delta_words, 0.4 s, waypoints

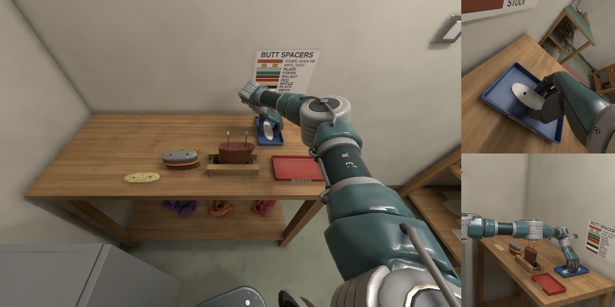R 178 526 617, 0 100 1, 100 0 8, 40, tips 15 19 125, 21 74 126, 4 73 125, -13 69 121, -28 70 109. Base. Head -18 48. Camera 1364, 0 75 66, 100 -1 0

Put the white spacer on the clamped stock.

R left 1 up 11 tipaway 0 close 16t501508498i500497499m500498500l500499500 B500500500 E500500
